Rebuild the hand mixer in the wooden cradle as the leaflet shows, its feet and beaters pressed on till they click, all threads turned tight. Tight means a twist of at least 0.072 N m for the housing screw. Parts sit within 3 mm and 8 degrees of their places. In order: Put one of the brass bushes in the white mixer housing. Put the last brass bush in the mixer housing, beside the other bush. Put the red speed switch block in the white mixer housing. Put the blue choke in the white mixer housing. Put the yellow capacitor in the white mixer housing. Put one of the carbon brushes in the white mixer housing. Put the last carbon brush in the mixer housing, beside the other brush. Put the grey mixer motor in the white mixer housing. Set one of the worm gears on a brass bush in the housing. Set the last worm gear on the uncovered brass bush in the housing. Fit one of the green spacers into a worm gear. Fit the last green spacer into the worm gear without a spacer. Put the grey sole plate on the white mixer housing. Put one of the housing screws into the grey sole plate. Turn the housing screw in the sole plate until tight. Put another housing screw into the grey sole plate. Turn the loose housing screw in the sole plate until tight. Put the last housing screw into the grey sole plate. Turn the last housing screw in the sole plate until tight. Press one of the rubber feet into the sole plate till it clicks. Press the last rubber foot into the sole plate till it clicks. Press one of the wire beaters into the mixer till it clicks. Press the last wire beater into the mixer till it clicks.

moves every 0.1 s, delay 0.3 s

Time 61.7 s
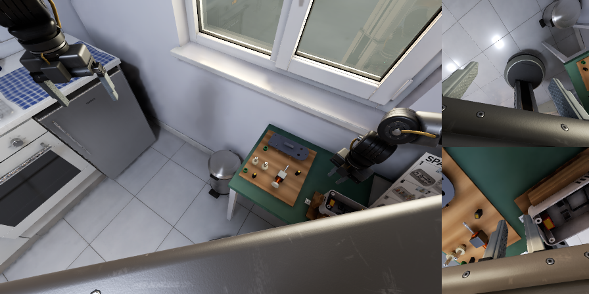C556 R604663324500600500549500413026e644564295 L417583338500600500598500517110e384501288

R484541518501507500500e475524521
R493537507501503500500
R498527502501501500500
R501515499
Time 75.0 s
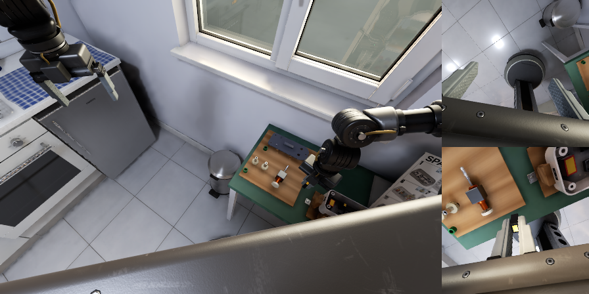C556 R585660308500600500569500428011e640563302 L417583338500600500598500517110e384501287

R551505468500489500500
R537516476500492500500
R523527486500495500500
R511533494500497500500
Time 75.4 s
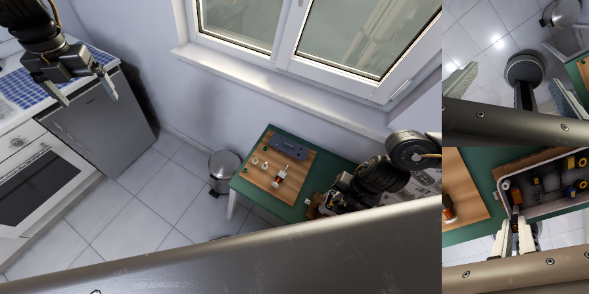C556 R607661294500600500580500440011e654557274 L417583338500600500598500517110e383501288

R504532499
R501525500
R500516499
hold
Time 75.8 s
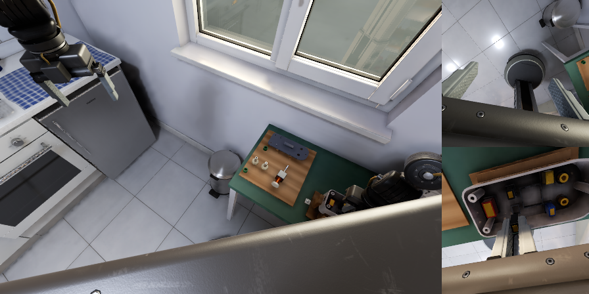C556 R613672290500600500583500444011e655558272 L417583338500600500598500517110e384501287

hold
R499500500
hold
hold
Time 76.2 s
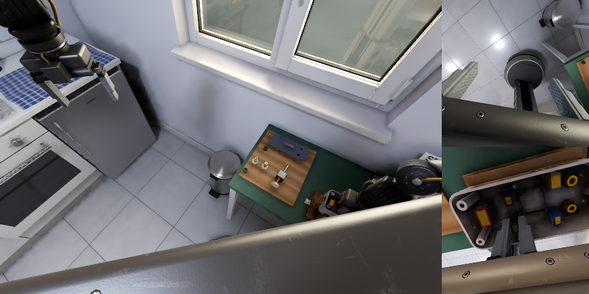C556 R614676290500600500583500444011e654560274 L417583338500600500598500517110e384501288

hold
hold
R500501500
R500503500
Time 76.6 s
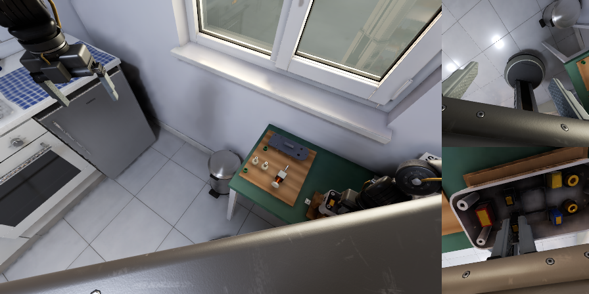C556 R613677289500600500583500444011e654560274 L417583338500600500598500517110e384501287

R500504500
R500504500
R500504500
R500504500
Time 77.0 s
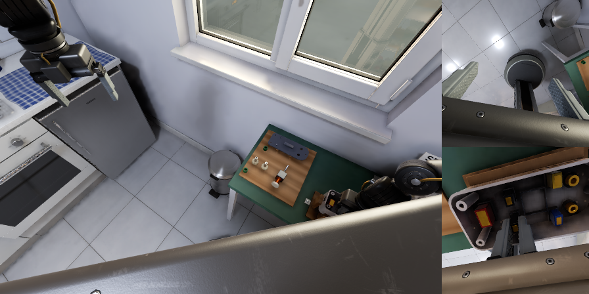C556 R613677290500600500583500444011e654561275 L417583338500600500598500517110e384501288

R500504500
R500503500
R500502500
hold
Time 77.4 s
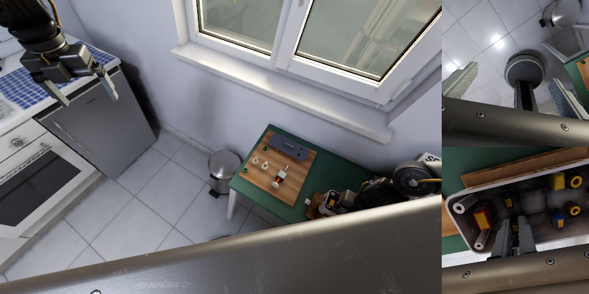C556 R613679290500600500583500444011e653562276 L417583338500600500598500517110e384501288

hold
R500501500500500500510
R500501500500500500503
R500498500
R500494500
R500484500
R499473500
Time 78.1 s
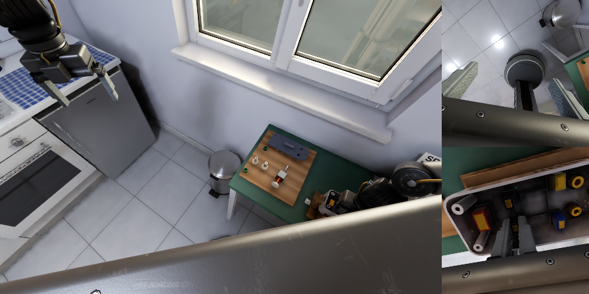C556 R614679290500600500583500444011e653562276 L417583338500600500598500517110e384501288

R497467503
R493466507
R483473516500501500500
R472484529500502500500
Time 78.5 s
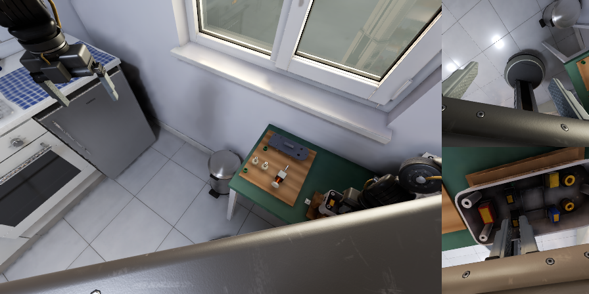C556 R613670290500600500583500444014e655557271 L417583338500600500598500517110e383501288

R462495540500503500500e478514556
R457500546499503499500e471515567
R454499549500503499535e465514567
R454500546500503500500e461512560
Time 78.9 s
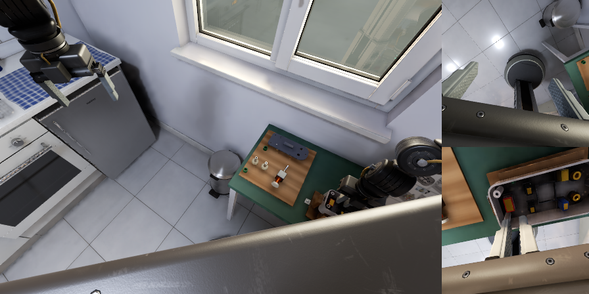C556 R604663300499600500581501442014e652559281 L417583338500600500598500517110e383501288

R454501545500503500500
R455503546500503500500
R458511542500503500500
R463524537
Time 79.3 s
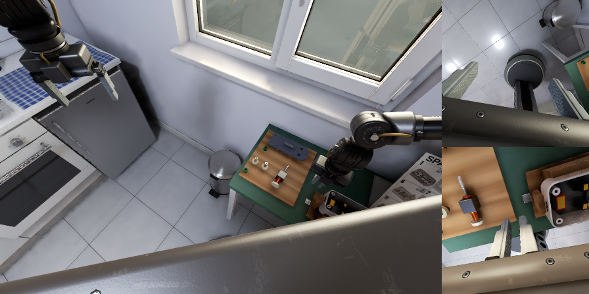C556 R586663318500600500579500439028e638563305 L417583338500600500598500517110e384501287

R474535526500501500500
R485539515
R495534506
R500525501
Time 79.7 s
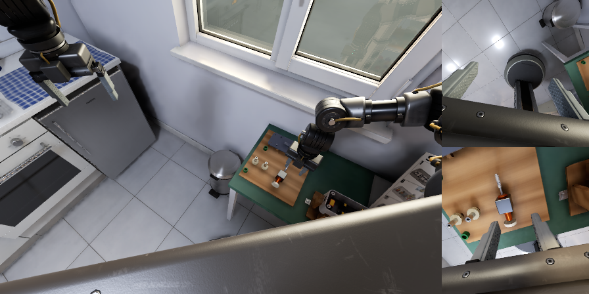C556 R572671333500600499577499436049e622570319 L417583338500600500598500517110e384501287

R501514500501501500500
hold
hold
hold
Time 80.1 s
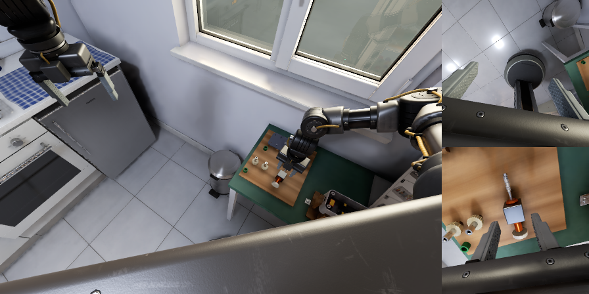C556 R570682335500600500577500436049e618577320 L417583338500600500598500517110e383501288

R500500499
R500501499
R500506499
R499512500500499500500
R498521500e492511501
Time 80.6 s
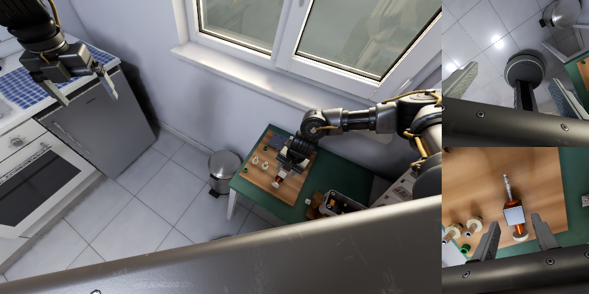C556 R570682335500600500576500436049e618577320 L417583338500600500598500517110e384501287

R498526501e491512501
R499523500
R500515500
R501507500
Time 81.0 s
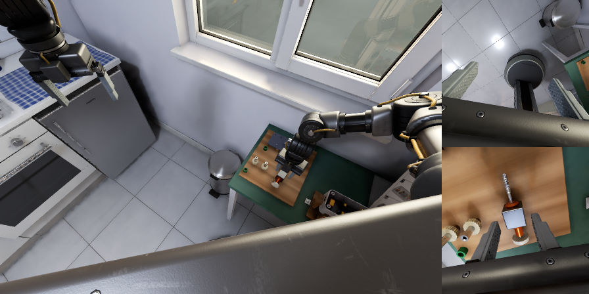C556 R569688335500600500577500436049e615581320 L417583338500600500598500517110e384501288

hold
hold
R500499500500500500475
hold
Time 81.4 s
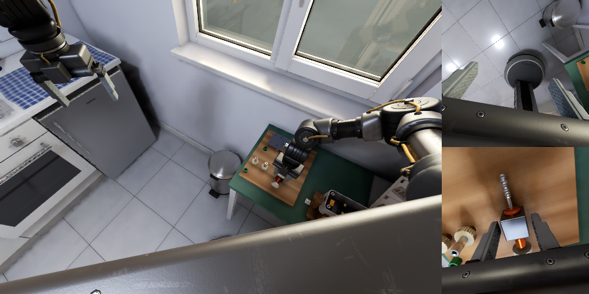C556 R569694335500600500577500436049e614584320 L417583338500600500598500517110e384501287

hold
R500500500
hold
hold
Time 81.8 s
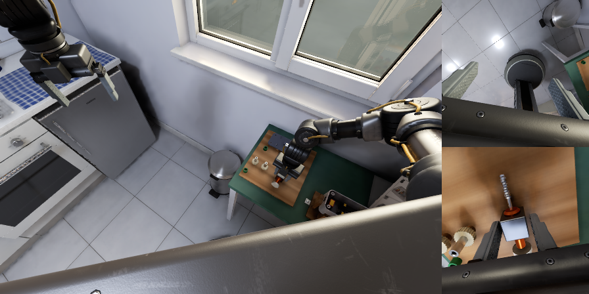C556 R569693335500600500577500436035e614584320 L417583338500600500598500517110e384501287

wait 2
R500495500
R500488500
R499475500
R499464500
R499453500
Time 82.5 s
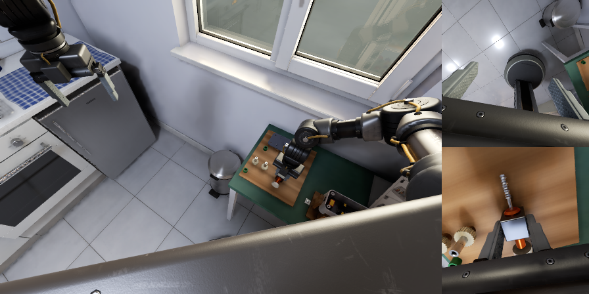C556 R570693335500600500577500436035e614583320 L417583338500600500598500517110e384501287

R501446499
R504446496500503500500e515466499
R510449492500507500500
R519464483499515500500
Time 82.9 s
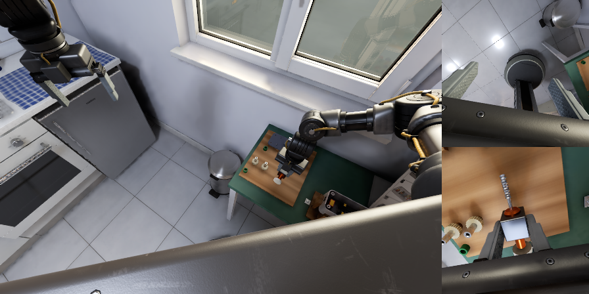C556 R569678335500600500577500436035e619573320 L417583338500600500598500517110e384501287

R528478476499522500500
R535491469499527500500
R537496468500529500500
R538499467500530500500
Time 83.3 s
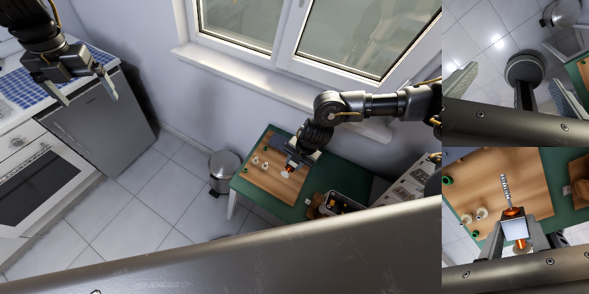C556 R575661330500600500568500426035e629564315 L417583338500600500598500517110e384501287

R538499466500530500500
R538499467500530500500
R538499467500530500500
R538499467500529500500
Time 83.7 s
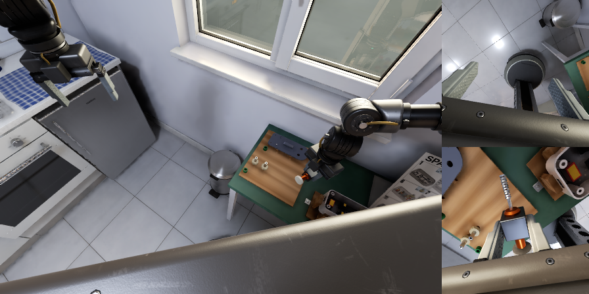C556 R589660318500600500534500406035e642562299 L417583338500600500598500517110e383501287

R539499466499530500500
R538499467500530500500
R538499468500529500500
R535501469500527500500
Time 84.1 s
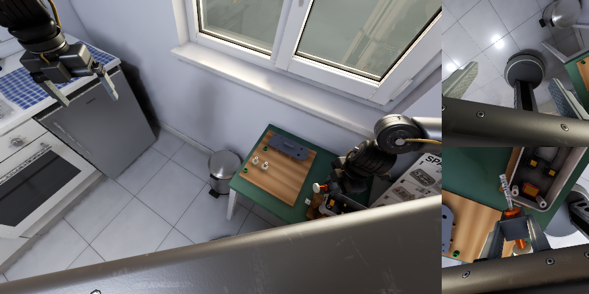C556 R604660305500600500493500400035e652558280 L417583338500600500598500517110e383501287

R531504473500524500500
R522515481500517500500
R514526488500511500500
R506532496500505500500
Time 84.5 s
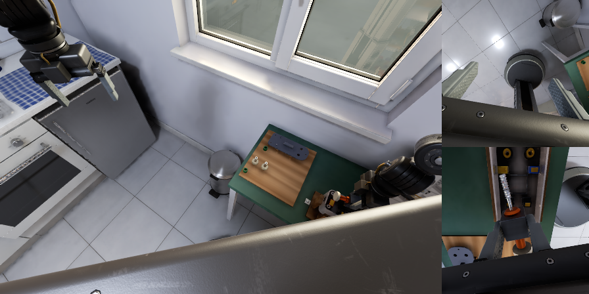C556 R618660293500600500456500410035e657552262 L417583338500600500598500517110e383501288

R502530499
R500522500
R499514499
hold
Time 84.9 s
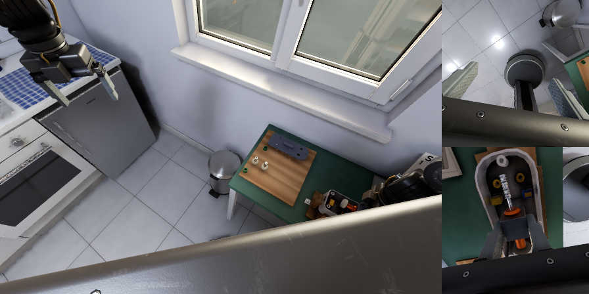C556 R623671289500600500444500417035e656554265 L417583338500600500598500517110e383501288

R499501499
hold
hold
hold
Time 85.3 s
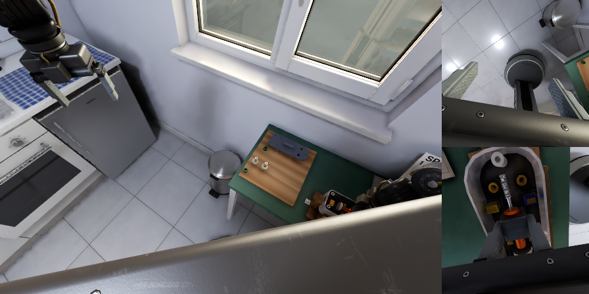C556 R623676288500600500444500417035e656556268 L417583338500600500598500517110e383501287

hold
hold
R500500499
R500502500
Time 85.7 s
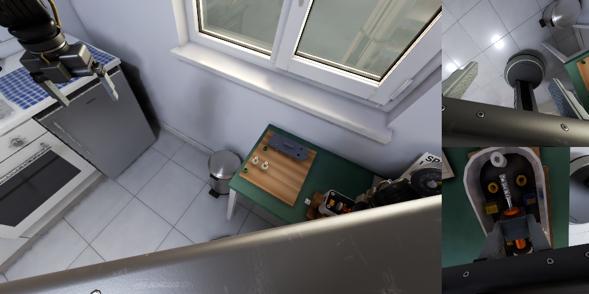C556 R623676288500600500444500417035e656556268 L417583338500600500598500517110e383501287

R500503500
R499503501
R500499500
hold
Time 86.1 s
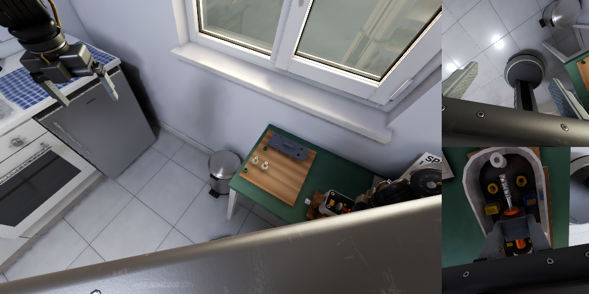C556 R623677289500600500444500417035e656557269 L417583338500600500598500517110e384501288

hold
hold
R499499500
hold
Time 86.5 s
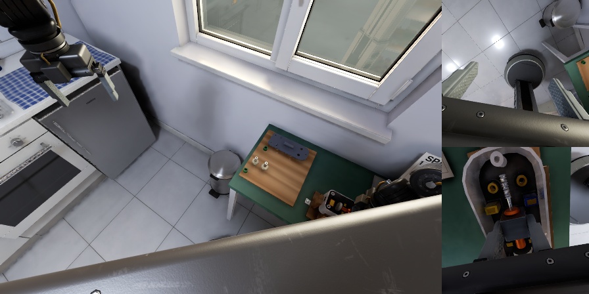C556 R623677288500600500444500417035e656557268 L417583338500600500598500517110e383501287

hold
hold
R500500500
R500501500
R500502500
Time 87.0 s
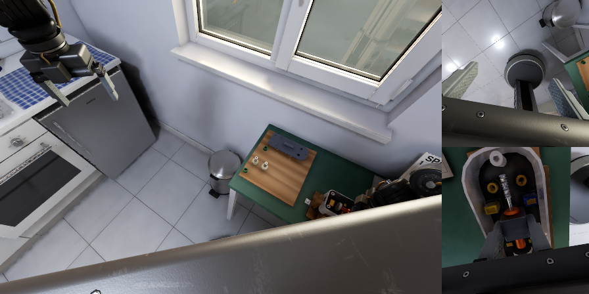C556 R623677288500600500444500417035e656557268 L417583338500600500598500517110e383501287

R500502500
R500503500
R500503499
R499503499
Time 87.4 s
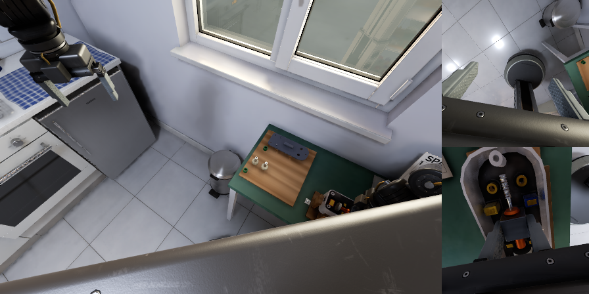C556 R623678289500600500444500417035e655558269 L417583338500600500598500517110e384501287

R500499500
hold
R500499500
hold
hold
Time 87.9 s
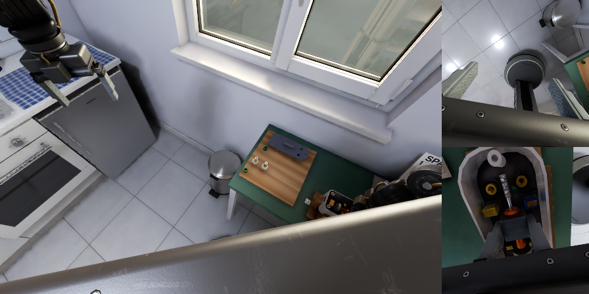C556 R623679289500600500444500417035e655558270 L417583338500600500598500517110e383501287

hold
R499499500500500500510
R499500500500500500503
hold
R500497499
R500493499
R500484500
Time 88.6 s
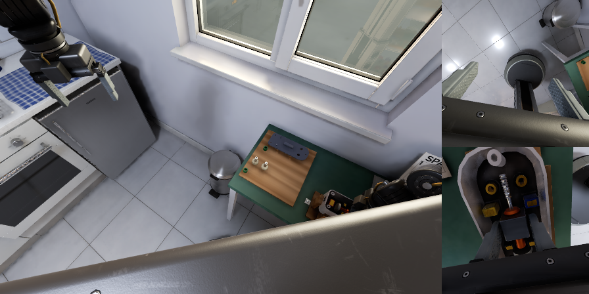C556 R623679289500600500444500417039e655558270 L417583338500600500598500517110e384501288

R500475500
R497469502500498500500
R492467506500495500500
R482474515500489500500
